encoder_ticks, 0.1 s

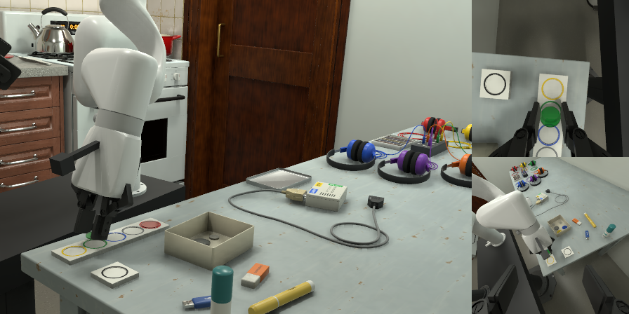R joints 9 -58 -11 153 41 66 -62, 338 -200 1110, 30 73 -61, 83 -52 -21, 89. L joints 7 5 44 139 25 25 -65, 341 -46 848, -2 -34 -94, -100 7 0, 31. Camera 930 -639 1187, -47 84 -26, 86 50 6
2155,1387,1922,3791,2517,2796,1342,89,2123,2104,2547,3632,2329,2331,1306,31

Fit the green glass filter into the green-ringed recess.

2155,1387,1922,3791,2517,2796,1342,89,2128,2127,2543,3637,2316,2303,1311,27
